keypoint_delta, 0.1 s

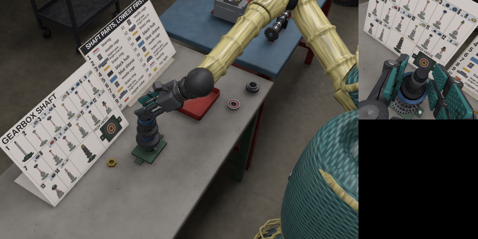R -113 992 866, -76 64 12, 16 0 99, 43. Base. Camera 1223, 0 77 64, 100 0 0

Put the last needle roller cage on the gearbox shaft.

R500499500499501495501501504 B500500500
